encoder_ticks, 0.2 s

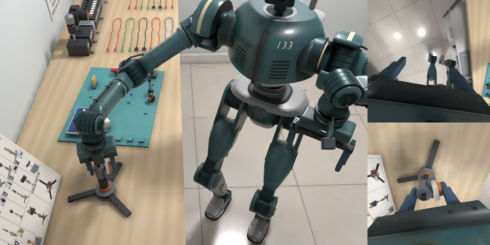R joints 59 33 -45 66 55 -102 -29, 570 -306 133, -1 0 -100, -74 67 1, 58. L joints 129 57 -107 112 -65 98 -127, 387 253 372, 0 0 -100, 0 -100 0, 110. Torso joints 396. Base. Camera 1003 269 1025, -59 -37 -71, -53 85 0
2716,2423,1541,2798,2673,889,1715,58,3519,2700,830,3324,1311,3159,608,110,396,0,0,2048

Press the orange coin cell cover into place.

2734,2426,1546,2805,2679,865,1717,58,3519,2700,830,3324,1311,3159,608,110,396,0,0,2048
